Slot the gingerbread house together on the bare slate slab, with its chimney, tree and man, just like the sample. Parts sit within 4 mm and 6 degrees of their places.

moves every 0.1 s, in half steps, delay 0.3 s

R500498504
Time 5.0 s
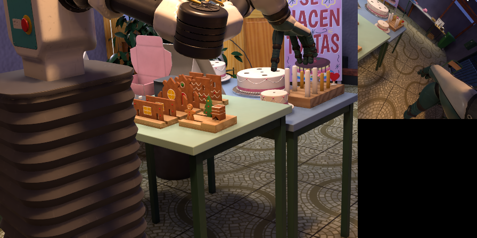C515 R567558589500600500576500565096t515488623i521606624m504606625r487607622l472604602e507521505

hold
Ri501500500r500489501l500498501
Ri502500500m501500500r500458494l502476507
Ri502500500m502500500r502437467l506446496
Rm502500500r503451448l507440468
Rl505463455
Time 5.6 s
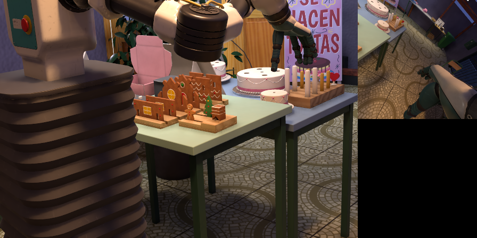C515 R568558590500600500576500565096t515488623i522605624m504606625r487598622l472602604e507523505

Rl501490466
Rl500500486
Rr500500498l500502495
R498490502r500501496l500501497e502484494
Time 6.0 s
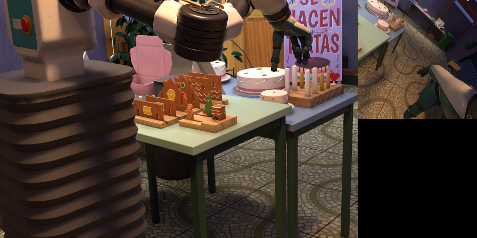C515 R568558590500600500576500565096t515488623i523606624m506606625r490540572l479537569e507523505

R498476502e500478498
R498460504r500500498e498474502
R498452504r500500499e498470504
R498456504e498470504
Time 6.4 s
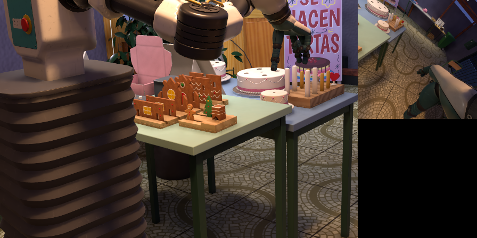C515 R568557589500600500576500565096t515488623i523606624m506606625r490540568l478539560e507522505

R500466502e496478504
R500484502
hold
hold
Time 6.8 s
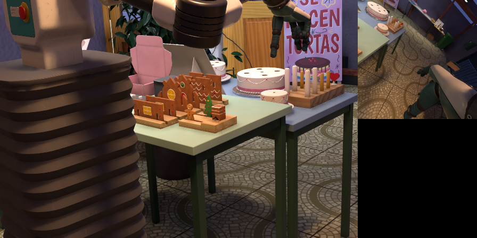C515 R567548590500600500576500565096t515488623i523606624m506606625r490540566l478539560e507516506

hold
hold
hold
R516522490500512500500t500511501i500485501m500488500
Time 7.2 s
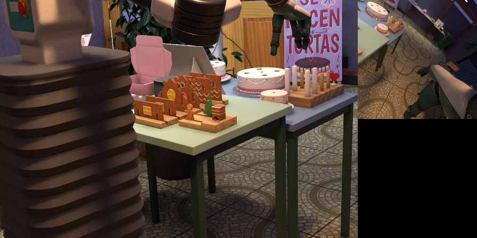C515 R568548589500600500576500565096t515488623i523606624m506606625r490540566l478539560e506515506

R534550477500524498500
R547566467500530498500t500513501i500488500m500488500
R547564467500530498500t500512500i501489500m500488500
R545564467500530498500t500512500i501488500m500488500
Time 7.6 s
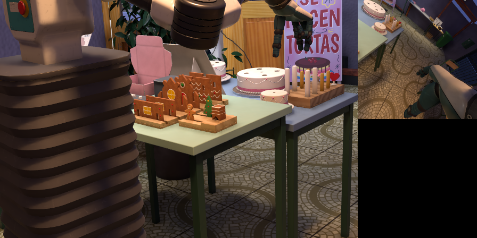C515 R570551588500600500579500561088t515494624i523596626m506599625r490540566l478539560e506517507

R543564467500530498500t500511500i500488500m500488500
R545564467498530498500t500511500i500488500m500488500
R542560471498530498500t500510500i500495500m500488500
R526538482t500510500i500494500m500495500
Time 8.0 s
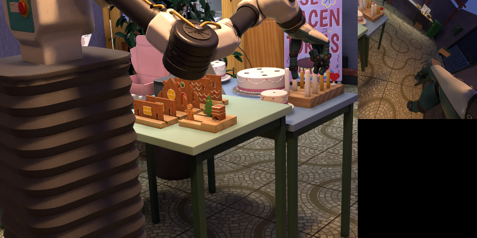C515 R579565580501600501590499543058t515509624i524580626m506584625r490540566l478539560e501532513

R508512494500508498500t500503500m500495500
Rt500503500
Rt500503499i500498499m500497499l501500499
Rt501512497i499494498m500494498r500500497l501500498
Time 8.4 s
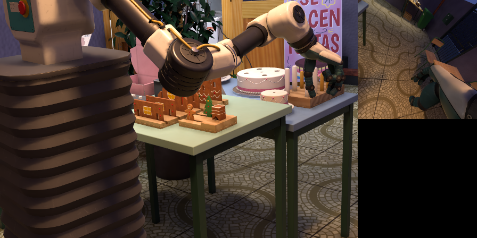C515 R587575575501600500596499528035t515521625i524571626m506572625r490540566l478539560e499542521

Rt500501500i500501500m501500500r499500500l501500500
Ri500502501m500502501r500500501l500500501
R498494502m500503501l500500501
hold
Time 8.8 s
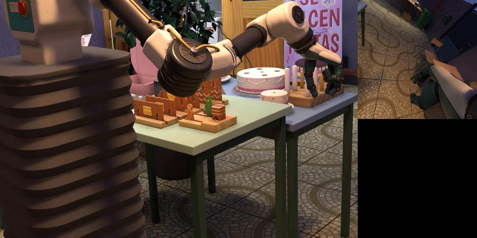C515 R586575575502600500596498528023t516529623i523566624m506567624r490540565l479539559e498542521

R498494502
hold
hold
R498496502
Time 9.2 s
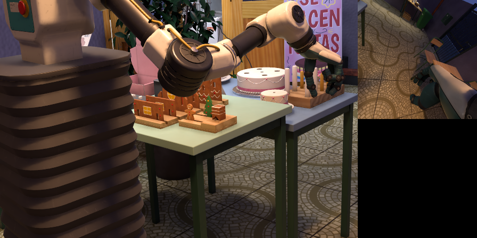C515 R586575575502600500596498528030t515524624i524569625m506570625r490540566l479539560e498542520

B500500502
B498501508
B496503517
B494506528
B491507538
B489509547
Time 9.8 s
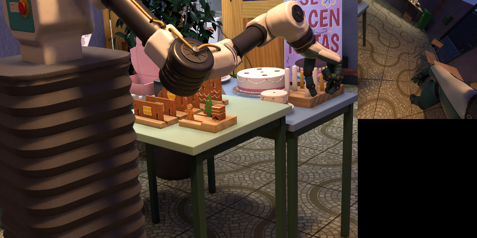C515 R586575578502600500596498529030t515524624i524569625m506570625r490540566l479539560e499542521

B487510554
B486511562
B484512569
B483513574
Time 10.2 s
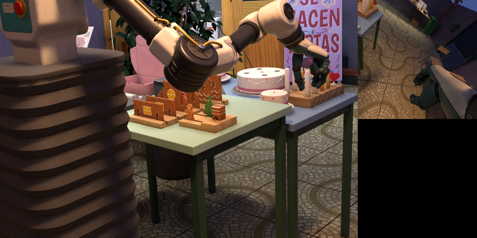C515 R581574598502600501591498540030t515524624i524569625m506570625r490540566l479539560e501542530

B481513579
B481513581
B480514583
B481515583
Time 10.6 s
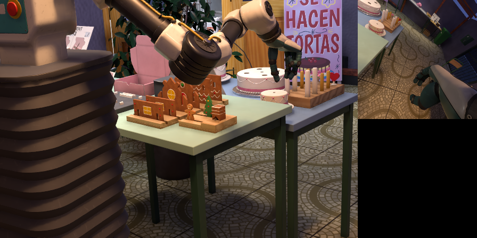C515 R569575630501600501581498558030t515524624i524569625m506570625r490540566l479539560e504542547

B481514582
B482514579
B482513575
B483512570
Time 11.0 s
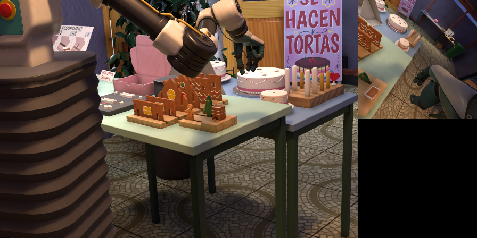C515 R545574664501600501565498576030t515524624i524569625m506570625r490540566l479539560e503542568

B485511565
B487510557
B489509549
B491507540
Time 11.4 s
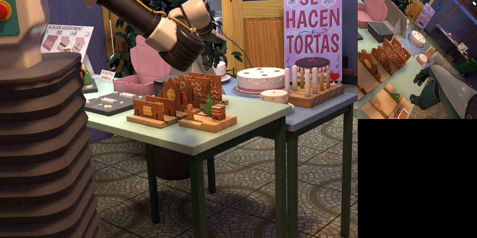C515 R518574689501600501547498588030t515524624i524569625m506570625r490540566l479539560e497542586

B493505531
B495504521
B498502511
hold
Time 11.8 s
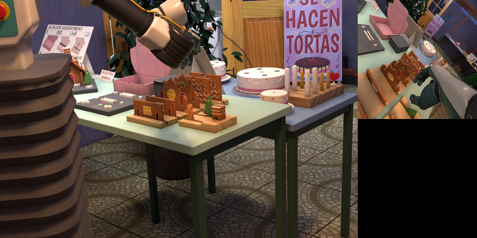C515 R496574702501600501533498594030t515524624i524569625m506570625r490540566l479539560e490542599

hold
hold
hold
hold
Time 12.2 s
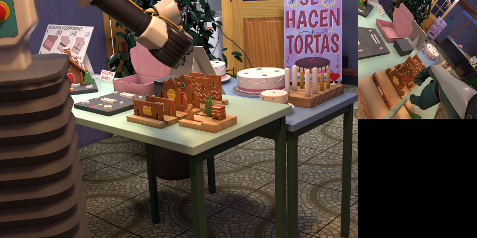C515 R494574704501600502531498595030t515524624i524569625m506570625r490540566l479539560e489542600

R520516482500512500500
R545538465502524500500
R561550455502530498500
R559550457502528498500
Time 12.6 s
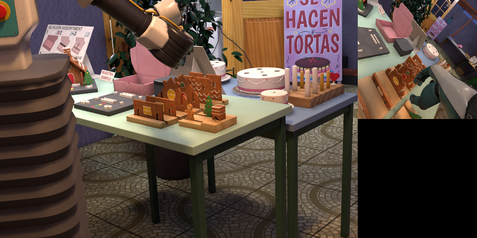C515 R494575704501600502532498595030t515524624i524569625m506570625r490540566l479539560e489542600

R557550457500528500500
R555548457500530500500
R557548459502530498500
R551544463502528498500
